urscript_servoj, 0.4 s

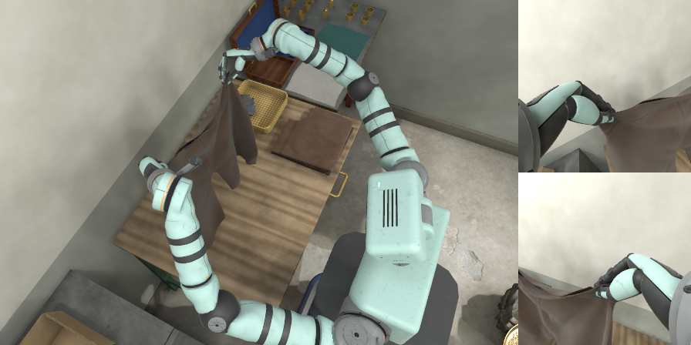R joints 98 69 -50 67 128 -70 54, 620 -231 1377, 16 71 -69, 97 0 23, 0, tips 9 31 104, 18 39 104, 3 42 107. L joints 101 40 -29 68 93 -102 80, 621 84 1375, 20 -45 -87, -97 0 -23, 0, tips 11 -34 105, 19 -41 105, 4 -43 106. Torso joints 278. Base. Camera 162 379 2148, 26 -43 -86, -89 -45 -5
servoj([1.7152, 1.2014, -0.8764, 1.1696, 2.2335, -1.2289, 0.9446]) # right
rq_move(255) # right
set_thumb([0.009, 0.031, 0.104]) # right
set_index([0.018, 0.039, 0.104]) # right
set_middle([0.003, 0.042, 0.107]) # right
servoj([1.7554, 0.6931, -0.5027, 1.1857, 1.6255, -1.7725, 1.3951]) # left
rq_move(255) # left
set_thumb([0.011, -0.034, 0.105]) # left
set_index([0.019, -0.041, 0.105]) # left
set_middle([0.004, -0.043, 0.106]) # left
set_torso([0.278])
set_base([0.000, 0.000, 0.0000])

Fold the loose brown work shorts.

servoj([1.7777, 1.1183, -0.9157, 1.0084, 2.1907, -1.3240, 0.8836]) # right
set_thumb([0.018, 0.065, 0.086]) # right
set_index([0.015, 0.018, 0.092]) # right
set_middle([0.005, 0.027, 0.098]) # right
servoj([1.8005, 0.6305, -0.5311, 1.0358, 1.5663, -1.7402, 1.2981]) # left
set_thumb([0.018, -0.070, 0.085]) # left
set_index([0.014, -0.018, 0.092]) # left
set_middle([0.004, -0.029, 0.098]) # left
